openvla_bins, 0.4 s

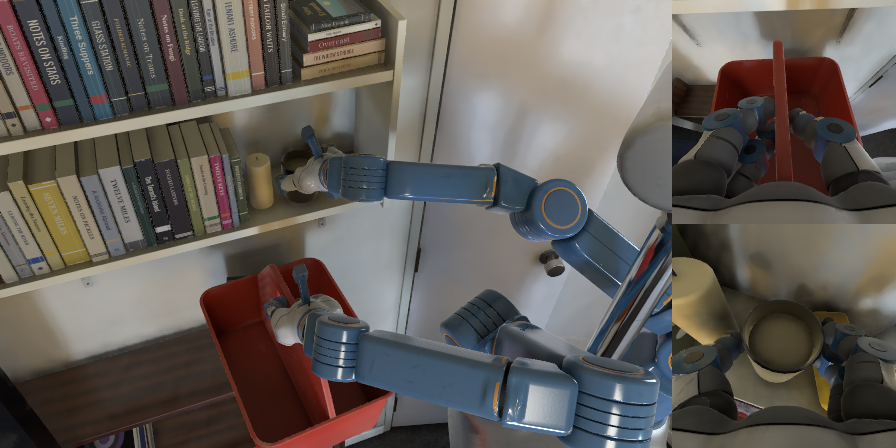R -61 -104 1075, -48 -14 87, 80 -47 37, 66, tips 0 -47 116, 15 44 118, -15 39 118. L -69 139 921, -34 -8 94, 91 -28 31, 2, tips 0 12 115, 15 -15 116, -15 -9 120. Camera 1182, 0 -72 -69

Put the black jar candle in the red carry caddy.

128 128 127 128 128 128 108 128 136 126 128 121 127 128 121 126 128 128 128 128 128 128 0 128 128 128 128 128 128 128 128 128
